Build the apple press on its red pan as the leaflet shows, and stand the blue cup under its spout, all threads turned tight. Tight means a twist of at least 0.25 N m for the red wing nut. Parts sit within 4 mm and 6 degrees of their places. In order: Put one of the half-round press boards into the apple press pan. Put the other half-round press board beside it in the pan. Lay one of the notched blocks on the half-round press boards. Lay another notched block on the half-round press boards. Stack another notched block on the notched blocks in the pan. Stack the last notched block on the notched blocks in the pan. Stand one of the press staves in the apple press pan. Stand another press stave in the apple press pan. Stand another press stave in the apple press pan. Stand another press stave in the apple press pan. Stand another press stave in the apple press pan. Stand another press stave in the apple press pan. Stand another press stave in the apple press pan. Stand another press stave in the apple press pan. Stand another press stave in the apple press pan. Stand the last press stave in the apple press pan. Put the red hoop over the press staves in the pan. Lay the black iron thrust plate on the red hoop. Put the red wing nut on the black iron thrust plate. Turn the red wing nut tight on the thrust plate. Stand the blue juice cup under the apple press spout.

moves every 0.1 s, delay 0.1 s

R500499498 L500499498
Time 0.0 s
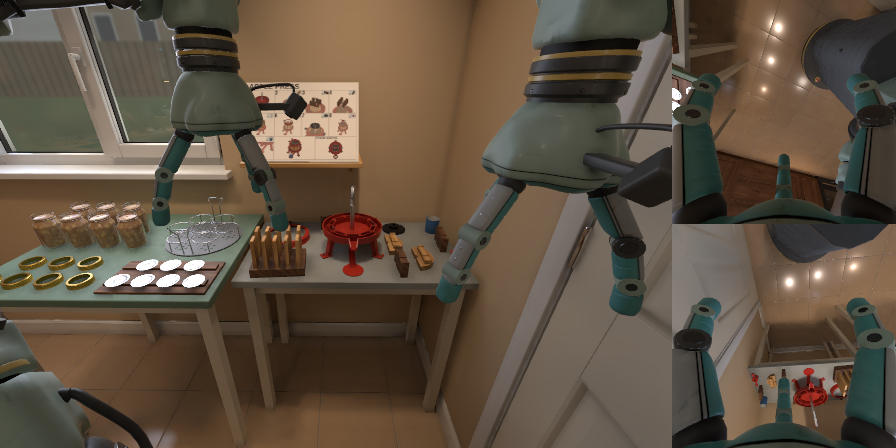C526 R543538307500600500419500558142t500418647i571541647m429541647e588503258 L466532332500600500582500442142t500582647i571459647m429459647e408491296 E536526

hold
L498499499
L494500500500498499500
L490501502500497498500
L485503503500496497500
L481505504500495496500e484511496
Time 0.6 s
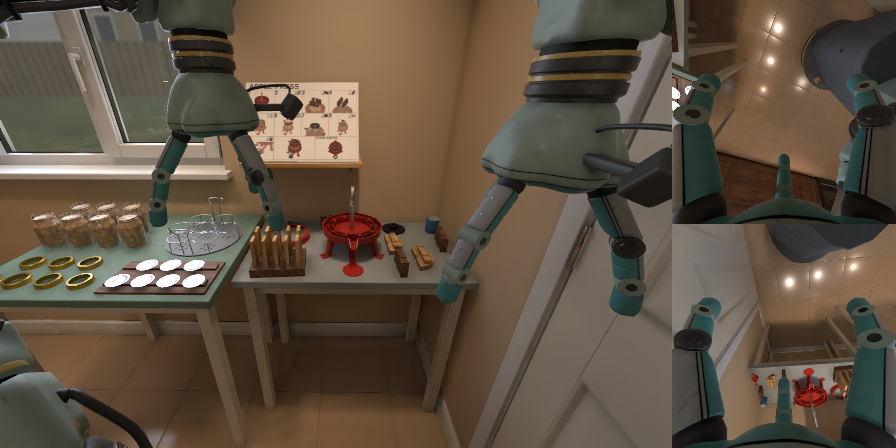C526 R543538307500600500419500558142t500418647i571541647m429541647e587503258 L464533333502600500583499444142t500582647i571459647m429459647e406493296 E536526

L476508505500494495500e480514494
L473510506500493495500e477517493
L470514507500493494500e474522495
L469517508499492493500e472526496
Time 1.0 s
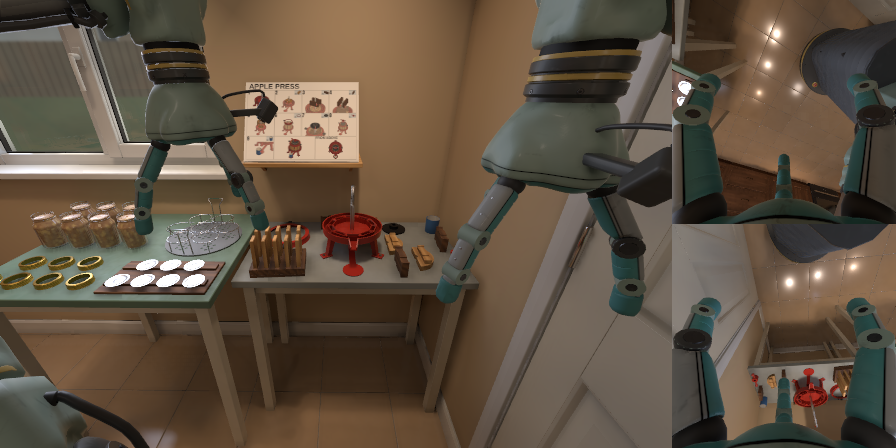C526 R543538307500600500419500558142t500418647i571541647m429541647e588503258 L457536335507600500586494450142t500582647i571459647m429459647e398499294 E536526

L468522508498492492500e471531497
L469526508497492492500e471535499
L471531508497493492500e471539501
L474536508496494492500e473542503
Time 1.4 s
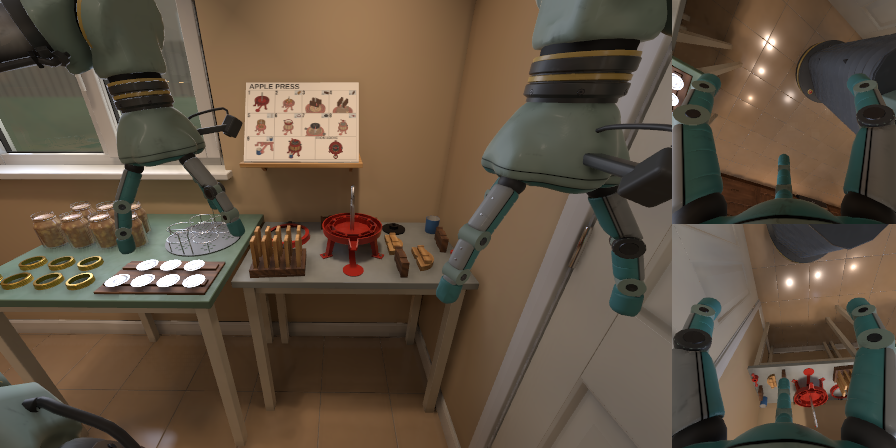C526 R543538307500600500419500558142t500418647i571541647m429541647e588503258 L446543338517599499589484458142t500582647i571459647m429459647e388510293 E536526

L479540507496496491500
L485544507495498491500
L493546507495500491500e482551514
L500548507494501492500e487552519
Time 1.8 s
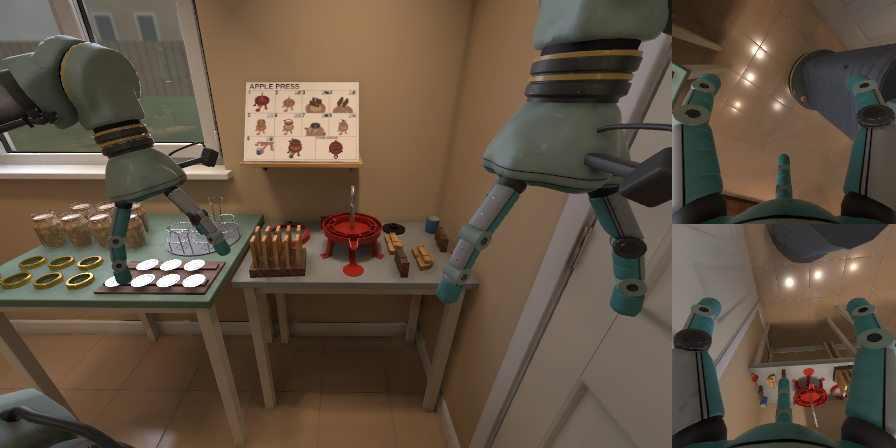C526 R543538307500600500419500558142t500418647i571541647m429541647e588503258 L440557341528596495589472463142t500582647i571459647m429459647e380526294 E536526

L508548507495503492500e492552523
L516548507495505493500e498549526
L524546506496507494500e504546530
L531543505496509495500e509544534
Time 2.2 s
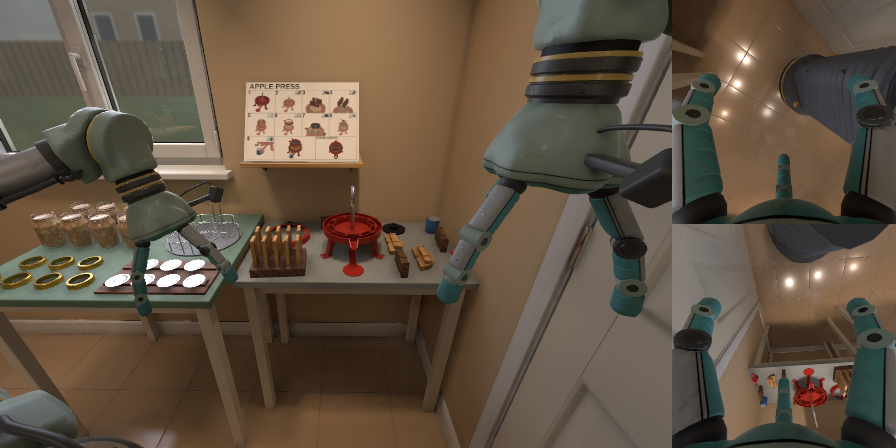C526 R543538307500600500419500558142t500418647i571541647m429541647e588503258 L443574344537592488584461462142t500582647i571459647m429459647e378543302 E536526

L536539503497511497500e515540538
L541534502498513498500e519533539
L544530501500514500500e523526540
L545526499502514501500
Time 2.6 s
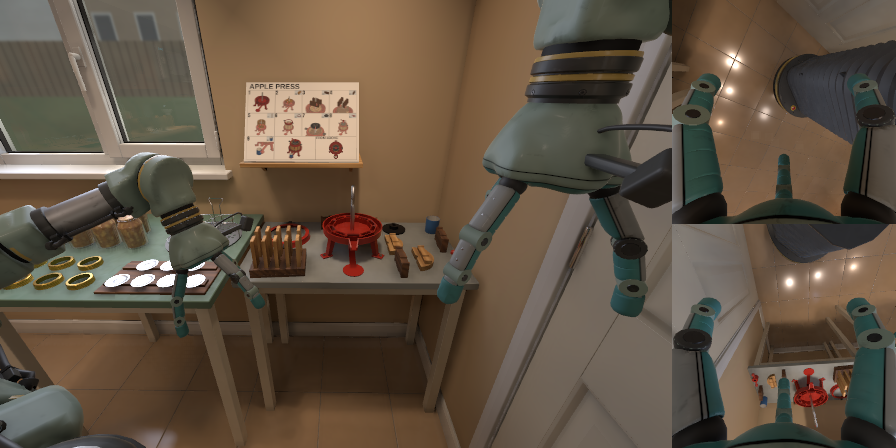C526 R543538307500600500419500558142t500418647i571541647m429541647e588503258 L455587345538590479577457453142t500582647i571459647m429459647e383555314 E536526

L545521498503515502500e530515538
Re499499503 L543517497504515503500e531507536
Re498499502 L540513497505515504500e533500535
L538509497507514505500e534493531
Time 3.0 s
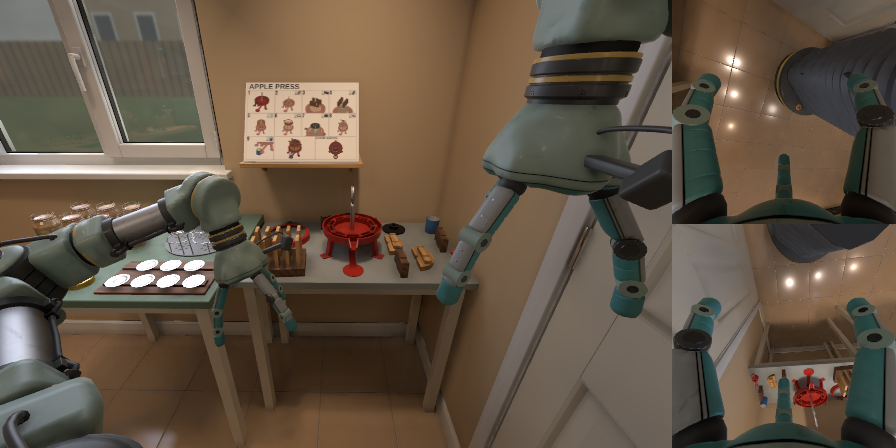C526 R543539307500600500419500558142t500418647i571541647m429541647e588503258 L469596345532591476569460440142t500582647i571459647m429459647e392559326 E536526

L536506497509515507500e535486530
L530503497509513508500e533481526
L525502498509512508500e531479522
L520500499509511508500e528478518
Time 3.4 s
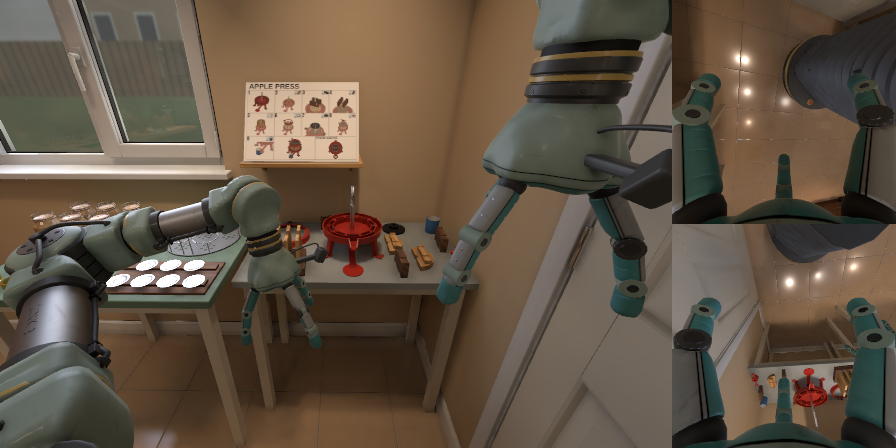C526 R543538307500600500419500558142t500418647i571541647m429541647e588502257 L480598345521596480561471426142t500582647i571459647m429459647e403553335 E536526

L516499500509509507500e525477514
L513498501509508507500e522477511
L510496501509507507500e519476508
L508496502509506507500e519478507
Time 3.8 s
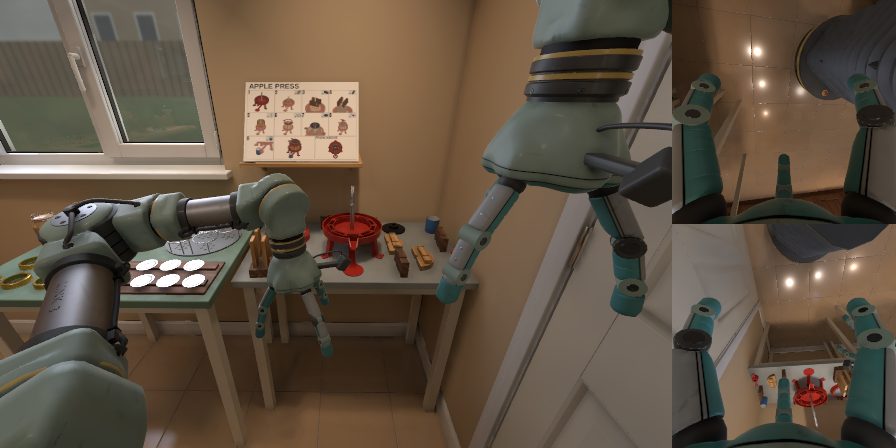C526 R543538307500600500419500558142t500418647i571541647m429541647e588502257 L485598346510599489554486417142t500582647i571459647m429459647e411546339 E536526

L505495502508505506500e516478504
L503495502507504505500e513483503
L502496502505503504500e510486502
L501496501504502504500e509489502
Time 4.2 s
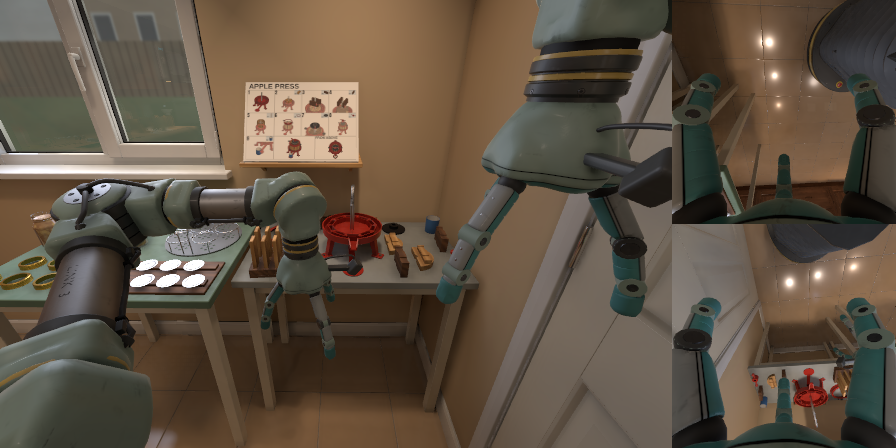C526 R543538307500600500419500558142t500418647i571541647m429541647e587502257 L486597347503600496550495414142t500582647i571459647m429459647e415539340 E536526

L501497501503502503500e507490501
hold
hold
hold
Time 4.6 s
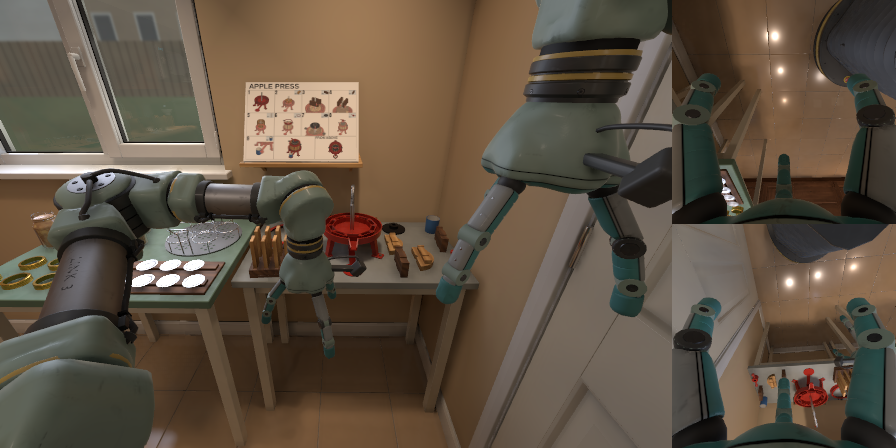C526 R543538307500600500419500558142t500418647i571541647m429541647e587502257 L486596348500600500548500413142t500582647i571459647m429459647e417537340 E536526

hold
hold
L500498498
L500497497
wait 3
